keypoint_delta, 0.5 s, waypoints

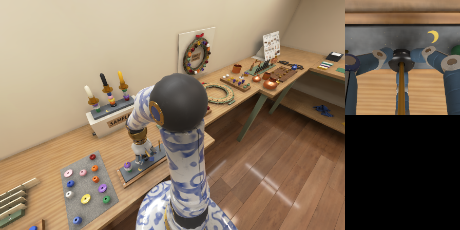R -141 626 345, -1 100 0, -99 -1 -12, 28, tips 0 -22 146, 17 10 145, -21 12 146. Base. Camera 682, 0 69 72, 100 0 0

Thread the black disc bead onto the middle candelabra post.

R500500500506500501493500499t500496501i503502501m497501501 B500500500
